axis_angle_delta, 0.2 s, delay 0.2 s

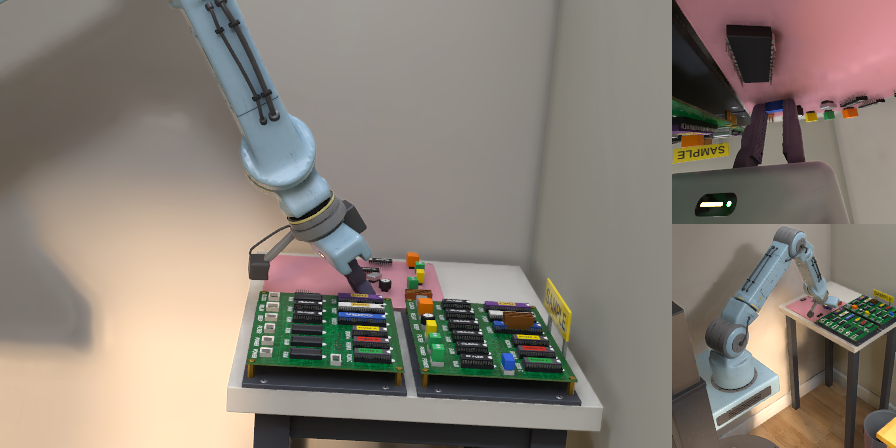R 683 157 15, 53 19 -83, -34 94 0, 18. Camera 630 -1143 416, 2 97 -24, 100 0 6

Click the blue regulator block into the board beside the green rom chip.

position: 0.0 -0.9 3.0; rotation: -0.08 0.39 -0.92 3.3; gripper: 0.0
